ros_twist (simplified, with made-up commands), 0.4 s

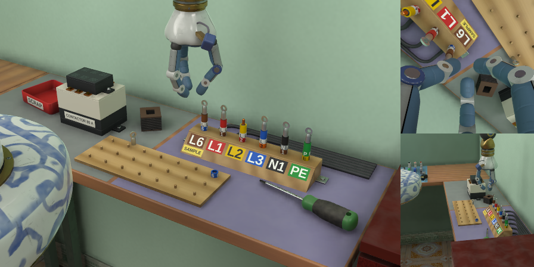R 542 25 849, 0 0 -100, -48 88 0, 19, tips 0 -18 147, 15 8 146, -15 9 147. Base. Camera -151 -544 1243, 69 54 -48, 62 -78 1

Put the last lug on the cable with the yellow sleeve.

twist: {linear: {x: -0.068, y: 0.096, z: -0.072}, angular: {x: 0.01, y: 0.00, z: 0.67}}
gripper: {position: 0.019}
thumb: {thumb_x: 0.000, thumb_y: 0.000, thumb_z: 0.000}
index: {index_x: 0.000, index_y: 0.000, index_z: 0.000}
middle: {middle_x: 0.000, middle_y: 0.000, middle_z: 0.000}
cmd_vel: {linear: {x: 0.000, y: 0.000}, angular: {z: 0.000}}
